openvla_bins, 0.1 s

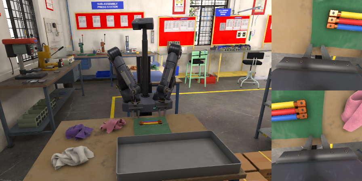R 1 209 1409, 2 95 32, -100 5 -7, 30. L 213 199 1422, 3 95 32, -100 5 -6, 31. Base. Camera 665, -3 -95 -32

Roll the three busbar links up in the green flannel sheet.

128 129 129 128 128 128 70 128 130 128 128 128 128 71 128 128 128
